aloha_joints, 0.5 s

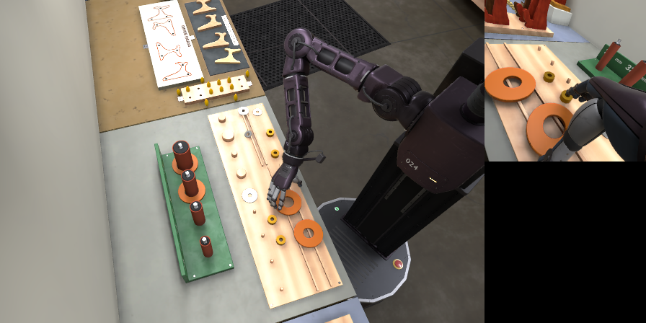R joints 11 90 -55 135 15 -27 86, 332 -235 51, 0 31 -95, 99 10 3, 81, tips 13 -17 100, 18 92 103, 3 96 102, -10 96 99, -23 94 82. Torso joints 692. Base. Camera 761 17 1028, -35 -39 -85, -75 66 1
[0.197, 1.576, -0.969, 2.350, 0.254, -0.476, 1.499, 1.00, 0.013, -0.017, 0.100, 0.018, 0.092, 0.103, 0.003, 0.096, 0.102, -0.010, 0.096, 0.099, -0.023, 0.094, 0.082, 0.692, 0.000, 0.000, 0.000]

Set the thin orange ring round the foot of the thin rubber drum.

[0.181, 1.534, -0.982, 2.313, 0.208, -0.472, 1.510, 1.00, 0.013, -0.017, 0.100, 0.017, 0.095, 0.101, 0.003, 0.096, 0.102, -0.010, 0.096, 0.099, -0.023, 0.094, 0.082, 0.692, 0.000, 0.000, 0.000]
